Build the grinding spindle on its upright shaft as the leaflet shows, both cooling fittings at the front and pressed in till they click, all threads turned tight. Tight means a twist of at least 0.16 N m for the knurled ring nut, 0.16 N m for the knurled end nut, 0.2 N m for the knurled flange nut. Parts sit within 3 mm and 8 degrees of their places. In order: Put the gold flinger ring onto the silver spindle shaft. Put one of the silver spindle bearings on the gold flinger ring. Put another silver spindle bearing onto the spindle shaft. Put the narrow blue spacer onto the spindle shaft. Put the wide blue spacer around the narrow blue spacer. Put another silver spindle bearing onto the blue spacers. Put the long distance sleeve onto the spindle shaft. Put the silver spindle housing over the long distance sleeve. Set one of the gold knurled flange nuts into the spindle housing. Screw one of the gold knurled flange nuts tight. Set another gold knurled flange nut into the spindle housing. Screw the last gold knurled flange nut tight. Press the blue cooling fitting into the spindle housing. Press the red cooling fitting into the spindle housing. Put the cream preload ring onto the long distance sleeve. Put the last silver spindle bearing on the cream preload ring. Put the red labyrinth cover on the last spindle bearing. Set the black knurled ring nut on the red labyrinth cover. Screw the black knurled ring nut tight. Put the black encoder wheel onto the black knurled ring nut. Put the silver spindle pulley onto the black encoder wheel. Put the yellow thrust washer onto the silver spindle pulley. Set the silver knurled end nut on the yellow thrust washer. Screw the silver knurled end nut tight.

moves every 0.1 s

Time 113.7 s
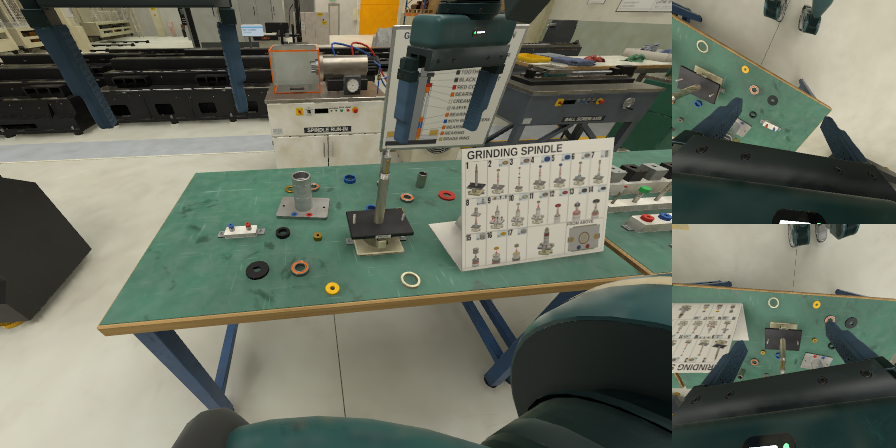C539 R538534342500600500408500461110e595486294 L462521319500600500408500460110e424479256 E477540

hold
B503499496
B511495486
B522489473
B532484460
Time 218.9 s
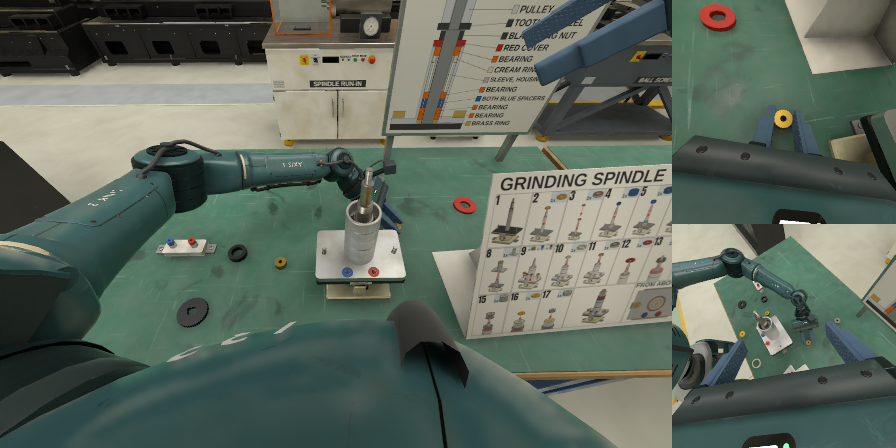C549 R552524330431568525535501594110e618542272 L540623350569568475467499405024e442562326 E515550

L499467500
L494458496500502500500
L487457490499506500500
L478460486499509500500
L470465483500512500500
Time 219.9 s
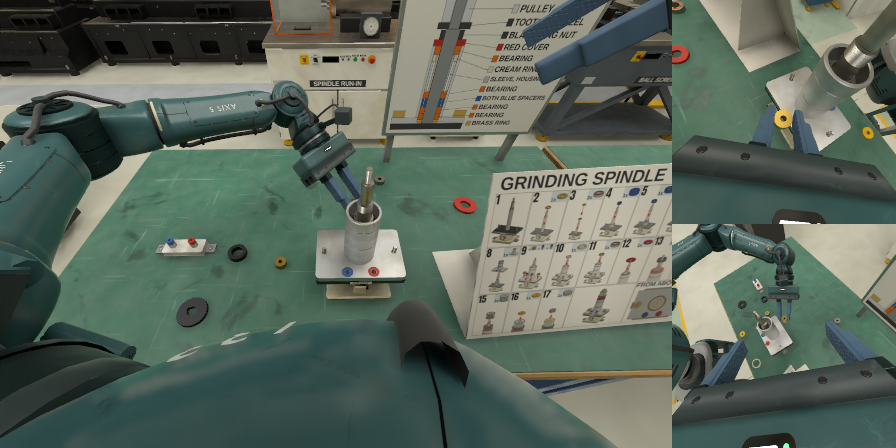C549 R552524330431568525535501594110e618542272 L510591338555567450434499425024e419545324 E515550

L459502485500518500500
L462504484499517500500
L466506483499517500500
L477507485500513500500
L489508488500507501500
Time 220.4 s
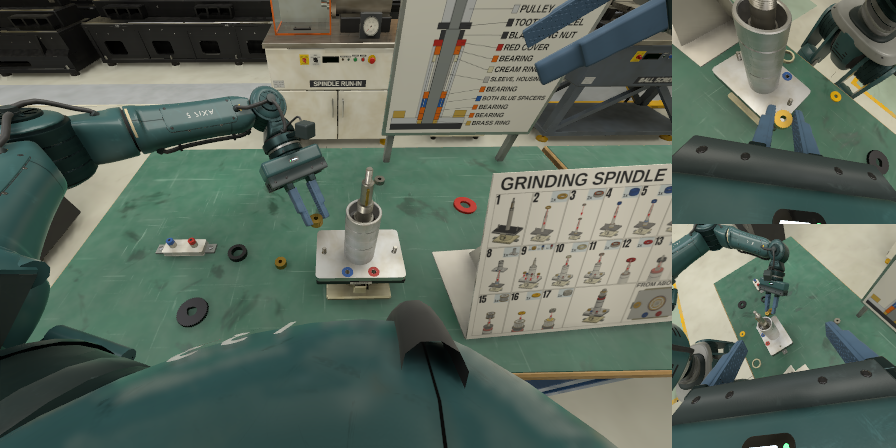C549 R552524330431568525535501594110e618542272 L493593330540567437416499446024e411546321 E515550

L496506491500504501500
L498503495
L499501498500501500500
hold
hold
hold
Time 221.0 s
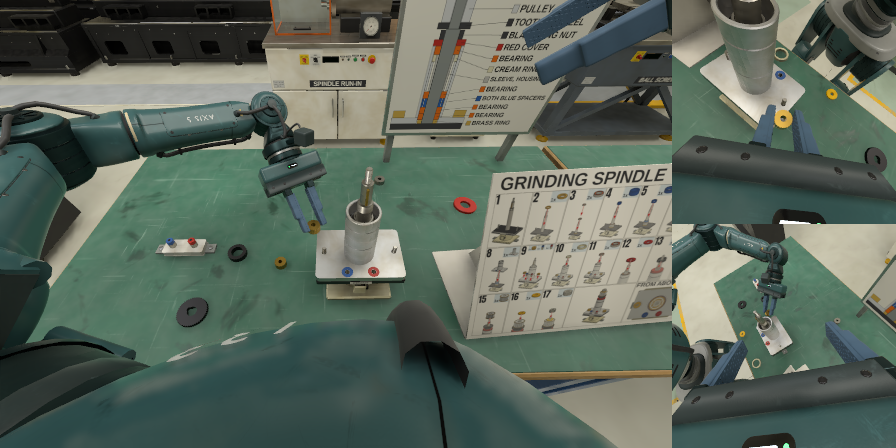C549 R552524330431568525535501594110e618542272 L492595328538567436414499448024e411547320 E515550

hold
L506500490500500500490
L512500480
L512500480e498498499
L509501485e500499500
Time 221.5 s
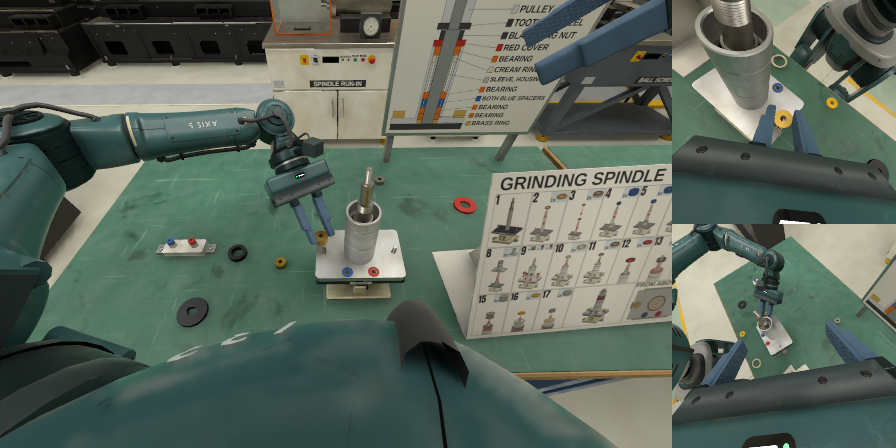C549 R552524330431568525535501594110e618542272 L496595321538567436414499448024e411547320 E515550

L505503492e500501500
L501506497e500501500
L500507500
L500508500
L500510500
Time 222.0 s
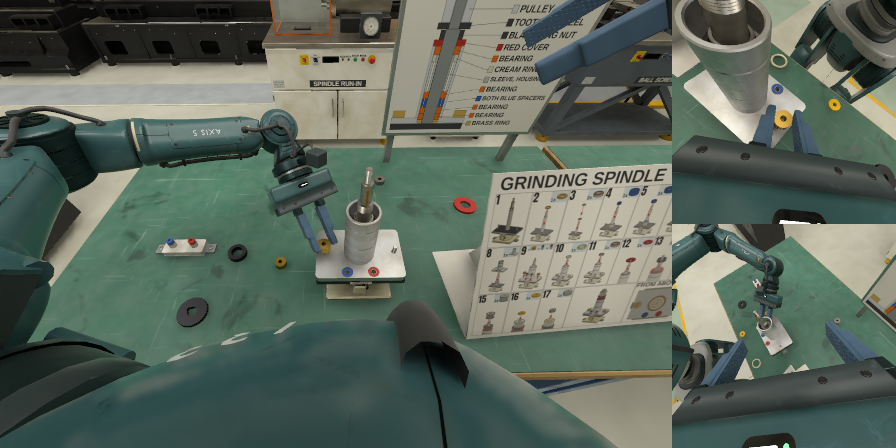C549 R552524330431568525535501594110e618542272 L497599319538567436414499448024e411548320 E515550

L500510500
L500506500
hold
hold
L500501501500500500510
